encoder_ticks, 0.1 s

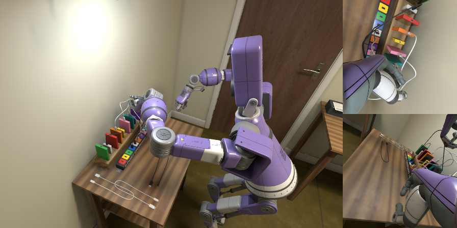R joints 99 75 -83 102 114 -53 -55, 463 -268 119, 1 3 -100, 34 94 4, 10, tips 17 30 106, 17 65 108, 7 44 74, -10 40 66. L joints 123 24 -93 88 60 -55 -141, 693 -18 297, 85 -52 -12, 2 -19 98, 14, tips 15 -32 125, 23 -61 125, 6 -61 125, -10 -40 66. Torso joints 400. Base. Camera 175 797 1049, 24 -71 -66, -92 -38 8
3171,2896,1106,3213,3346,1447,1417,10,17,30,106,17,65,108,7,44,74,-10,40,66,3451,2326,988,3048,2732,1426,440,14,15,-32,125,23,-61,125,6,-61,125,-10,-40,66,400,0,0,2048

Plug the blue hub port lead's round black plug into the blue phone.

3171,2897,1106,3214,3345,1447,1417,9,17,29,106,17,65,108,7,44,74,-10,40,66,3458,2327,992,3045,2744,1420,430,14,15,-32,125,24,-62,125,6,-61,126,-10,-40,66,400,0,0,2048
